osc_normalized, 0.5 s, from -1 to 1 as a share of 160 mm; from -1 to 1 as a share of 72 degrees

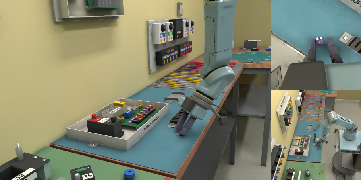R 445 183 13, 41 38 -83, 69 -73 0, 28. Base. Camera 230 855 342, 47 -84 -27, -88 -47 -6

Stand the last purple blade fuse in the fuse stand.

[0.003, 0.003, -0.008, 0.000, 0.000, 0.000, 1.00, 0.000, 0.000, 0.000]
